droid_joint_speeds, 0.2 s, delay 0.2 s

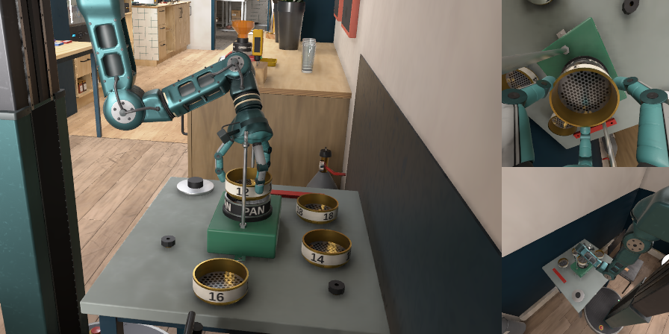R joints -9 1 115 -38 -99 -121, 403 -14 143, 0 0 -100, -47 88 0, 99, tips 0 -59 153, 49 28 153, -50 29 153. Torso joints 752. Base. Camera 471 -1029 561, -6 93 -36, 100 8 4

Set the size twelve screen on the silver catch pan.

[0.02, -0.02, -0.05, 0.01, 0.07, 0.03, 0.43, 0.000, 0.000, 0.000, 0.000, 0.000, 0.000, -0.003, 0.000, 0.005, 0.000, 0.000, 0.000, 0.00]
